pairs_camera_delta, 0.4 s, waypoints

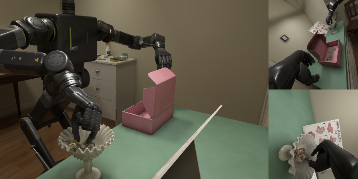R -137 131 558, -12 96 -25, 98 8 -16, 6, tips 15 32 124, 15 62 126, 6 44 74, -10 40 66, -22 39 60. L 143 -103 1142, 1 100 -1, -14 2 99, 40, tips 15 -19 124, 21 -75 125, 4 -74 125, -12 -75 122, -28 -77 109. Base. Camera 1209, 3 -96 -29

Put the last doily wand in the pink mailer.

R: position x=-2 y=+24 z=-2 rotation rx=-0.1 ry=+0.8 rz=+0.2 grip=-1 thumb thumb_x=+0 thumb_y=-1 thumb_z=+1 index index_x=+0 index_y=-1 index_z=-1 middle middle_x=+0 middle_y=-1 middle_z=-1 ring ring_x=+0 ring_y=+0 ring_z=+0 little little_x=+0 little_y=+0 little_z=+0 | L: position x=+1 y=+0 z=+1 grip=+1 thumb thumb_x=+0 thumb_y=+1 thumb_z=+0 index index_x=+0 index_y=+1 index_z=+0 middle middle_x=+0 middle_y=-1 middle_z=+0 ring ring_x=+0 ring_y=+0 ring_z=+0 little little_x=+0 little_y=+0 little_z=+0 | base forward=+0 left=+0 turn_left=+0.0
